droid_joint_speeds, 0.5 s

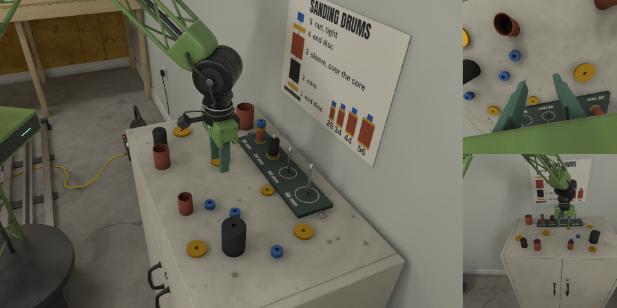R joints 6 39 93 0 48 -40, 899 -87 88, 0 0 -100, -55 83 0, 48. Torso joints 618. Base. Camera 1049 -810 656, -13 80 -59, 98 17 1

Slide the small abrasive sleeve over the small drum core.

[0.21, -0.08, 0.24, 0.00, -0.16, -0.21, 0.54, 0.000, 0.000, 0.000, 0.000]
